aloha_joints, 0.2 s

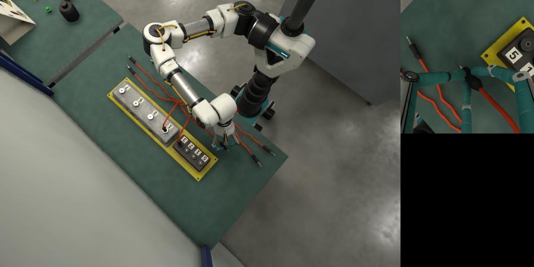R joints 108 30 -95 105 -83 71 -26, 491 58 128, 16 26 -95, 22 -95 -23, 11, tips 0 -9 196, 13 6 198, -11 5 198. Torso joints 305. Camera 717 91 1141, -19 -15 -97, -61 79 0
[1.888, 0.525, -1.664, 1.841, -1.450, 1.246, -0.451, 0.06, 0.000, -0.009, 0.196, 0.013, 0.006, 0.198, -0.011, 0.005, 0.198, 0.305]

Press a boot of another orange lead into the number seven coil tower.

[1.976, 0.462, -1.700, 1.775, -1.448, 1.410, -0.540, 0.08, 0.000, 0.002, 0.192, -0.017, -0.005, 0.184, 0.019, -0.005, 0.184, 0.305]
